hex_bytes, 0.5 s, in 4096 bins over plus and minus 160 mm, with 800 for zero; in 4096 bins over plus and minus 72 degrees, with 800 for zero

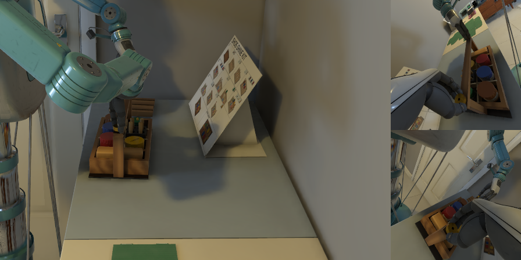R -170 640 1414, 0 100 -1, -31 1 95, 19, tips 15 30 124, 23 64 125, 6 63 125. L -180 639 1726, -1 100 1, -63 -1 78, 19, tips 16 -28 124, 24 -62 126, 6 -62 126. Base. Camera 800, 2 41 91, 100 -5 0

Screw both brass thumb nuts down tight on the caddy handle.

807806800804807DEEF538008008008008008008008008008077FB7FF8097F4DEDF637E480C80780180D7FA7FD8107F2800800800
